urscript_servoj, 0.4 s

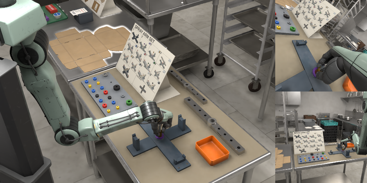R joints 53 3 102 29 -82 -50, 444 -296 58, 0 1 -100, 100 -1 0, 11, tips 20 40 148, 31 70 149, 8 71 149, -14 52 67. Torso joints 781. Base. Camera -636 -864 1265, 66 42 -62, 50 -86 -4
servoj([0.9231, 0.0542, 1.7888, 0.5128, -1.4369, -0.8754])
rq_move(230)
set_thumb([0.020, 0.040, 0.148])
set_index([0.031, 0.070, 0.149])
set_middle([0.008, 0.071, 0.149])
set_ring([-0.014, 0.052, 0.067])
set_torso([0.781])
set_base([0.000, 0.000, 0.0000])

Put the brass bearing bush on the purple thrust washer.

servoj([0.9226, 0.0547, 1.7891, 0.5117, -1.4387, -0.8746])
rq_move(232)
set_thumb([0.020, 0.038, 0.148])
set_index([0.031, 0.071, 0.150])
set_middle([0.008, 0.072, 0.149])
set_base([0.000, 0.000, -0.0004])
